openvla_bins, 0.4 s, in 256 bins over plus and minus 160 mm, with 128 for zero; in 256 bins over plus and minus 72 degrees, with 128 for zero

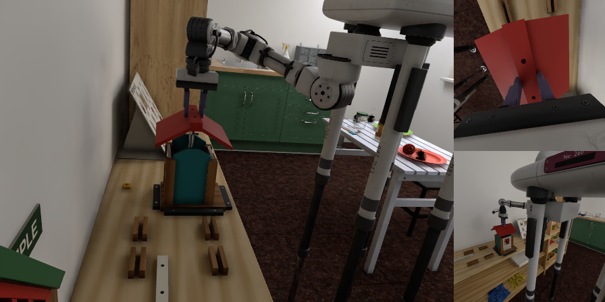R -95 -108 979, -12 93 34, -98 -5 -20, 32. Base. Camera 528, 11 -93 -35

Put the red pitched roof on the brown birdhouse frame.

127 134 131 128 128 128 0 128 128 128
